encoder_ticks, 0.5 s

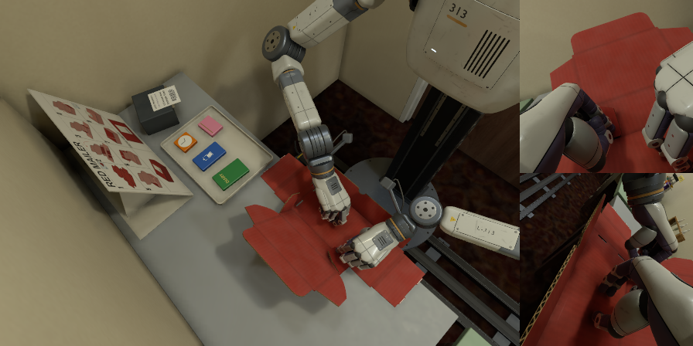R joints 34 36 -65 109 51 -52 -27, 437 -29 839, 21 1 -98, 12 99 3, 29, tips 15 25 124, 23 68 125, 6 70 125, -10 40 66, -21 39 60. L joints 36 42 -85 111 -29 -53 114, 500 63 852, 41 -39 -83, -90 -5 -42, 0, tips 21 -44 81, 17 -47 124, 6 -43 75, -10 -40 67, -22 -39 60. Torso joints 765. Base. Camera 760 143 1725, -27 -39 -88, -74 67 -8
2434,2459,1314,3287,2630,1462,1741,29,15,25,124,23,68,125,6,70,125,-10,40,66,-21,39,60,2463,2528,1082,3312,1719,1444,3342,0,21,-44,81,17,-47,124,6,-43,75,-10,-40,67,-22,-39,60,765,0,0,2048

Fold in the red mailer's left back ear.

2430,2449,1306,3268,2617,1461,1742,42,17,22,125,26,89,126,6,70,125,-10,40,66,-21,39,60,2499,2577,1076,3335,1807,1524,3323,0,21,-44,81,16,-51,125,6,-43,75,-10,-40,67,-22,-39,60,764,0,0,2048
